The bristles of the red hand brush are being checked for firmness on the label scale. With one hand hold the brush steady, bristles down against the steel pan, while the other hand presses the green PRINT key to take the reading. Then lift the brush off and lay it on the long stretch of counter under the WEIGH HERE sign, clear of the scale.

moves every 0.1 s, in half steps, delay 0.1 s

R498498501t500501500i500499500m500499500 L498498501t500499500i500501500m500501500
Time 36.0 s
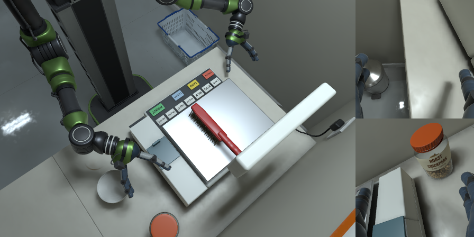C566 R479702287561552439420538453126t500425646i512574647m488574647e393674390 L577732421534560428412494453126t500575645i512426647m488426647e491673466

R504494507501498502500t500502500 L497490499t500495500i500505500m500505500
R513488516500496504500t500509503i500493502m500493502 L493474495501500497500t500494500i500506500m500506500
R526480529501494506500t500503500i500496500m500496500 L488452490500500496500t500492500i500505500m500505500
R537472541500492509500t500504499i500496499m500496499 L483428484501502493500t500492502i500506501m500506501
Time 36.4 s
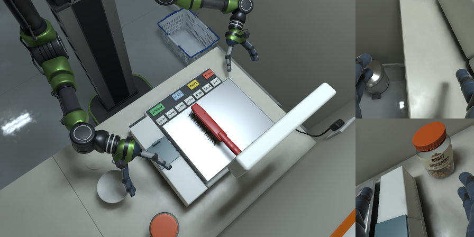C566 R481701288561553440420537452122t500430647i512570648m488570648e393674390 L576730420535560428412495453121t500570646i512432647m488432647e490673466

R545466551502490512500t500508498i500491499m500491499 L476412481500502491500t500497500i500503500m500503500
R550460557501488515500t500506500i500499500m500499500 L473402478501504488500t500496500i500510500m500510500
R555458562501486515500t500509502i500493501m500493501 L462402470503506489500t500491499i500510499m500510499
R557456565499486516500t500503500i500497500m500497500 L450406461506508490500t500490499i500510499m500510499
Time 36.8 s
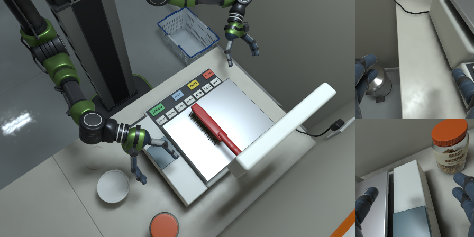C566 R489695297560558444421531447110t500437646i512564647m488564647e394674391 L573715417537559428411500454106t500563646i512440647m488440647e483674465

R557458567499488516500t500509499i500490499m500490499 L432420447511510494500t500490499i500511499m500511499
R557458567499488516500t500508499i500491499m500491499 L415438436512510498500t500489500i500511500m500511500
R558458569501488515500t500509499i500490499m500490499 L400458428514512502500t500488500i500513500m500513500
R557456570501490515500t500506500i500496500m500496500 L390474427515514503500t500489500i500506500m500506500
